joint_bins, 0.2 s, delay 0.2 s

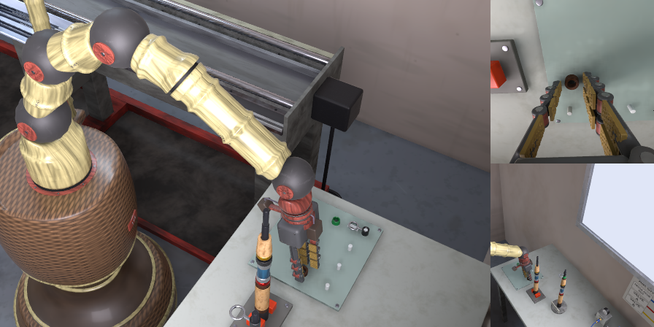R joints 16 22 27 76 -1 45 5, 699 -194 27, 16 -6 -98, 34 94 0, 36. Torso joints 20. Camera 707 -914 1166, -13 65 -75, 98 20 0

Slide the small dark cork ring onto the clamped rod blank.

128 130 123 131 128 127 128 29 128
